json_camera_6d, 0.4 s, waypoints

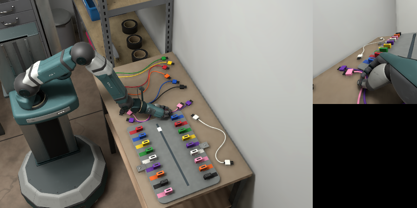R 60 28 1840, 62 -8 78, 68 56 -48, 0, tips 15 35 124, 16 58 125, 6 43 74. Base. Camera 1434, 0 -65 -76
{"arm": {"position": [0.060, 0.028, 1.840], "rotation": [0.401, -0.825, -0.397, 0.675, 0.559, -0.481], "gripper": 0.000, "thumb": [0.015, 0.035, 0.124], "index": [0.016, 0.058, 0.125], "middle": [0.006, 0.043, 0.074]}, "base": [0.000, 0.000, 0.000]}

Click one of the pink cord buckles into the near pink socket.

{"arm": {"position": [0.071, 0.013, 1.822], "rotation": [0.403, -0.824, -0.399, 0.674, 0.562, -0.479], "gripper": 0.024, "thumb": [0.014, 0.019, 0.124], "index": [0.015, 0.074, 0.125], "middle": [0.006, 0.044, 0.075]}, "base": [0.000, 0.000, 0.000]}
